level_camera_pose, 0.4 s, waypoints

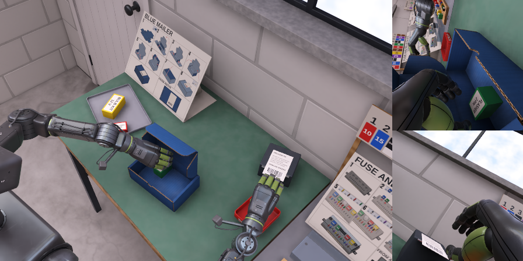R 226 1033 627, 41 46 79, 21 -89 41, 29, tips 15 25 124, 21 69 125, 4 69 125, -13 69 122, -27 71 109. L -130 1080 757, 42 77 48, -76 1 65, 47, tips 15 -16 125, 21 -78 125, 4 -78 126, -13 -79 122, -28 -81 109. Base. Camera 2012, 0 77 64, 100 0 0
R556758407541546579521411541029t500500500i500500500m500500500r500500500l500500500 L468770439542577548424501565047t500500500i500500500m500500500r500500500l500500500 B500500500

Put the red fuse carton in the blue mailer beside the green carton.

L451764437542577548424501564050t500503500i500497500m500497500r500497500l500497500
